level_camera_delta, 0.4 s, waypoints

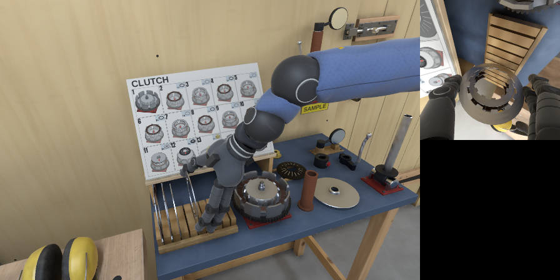R -62 411 450, -59 79 16, 33 42 -85, 137, tips 0 -73 184, 15 91 178, -15 83 181. Base. Camera 535, -3 50 87, 100 6 0

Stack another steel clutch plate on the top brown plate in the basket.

R531444502524482476485t500512503i500500500m500483504 B500500500
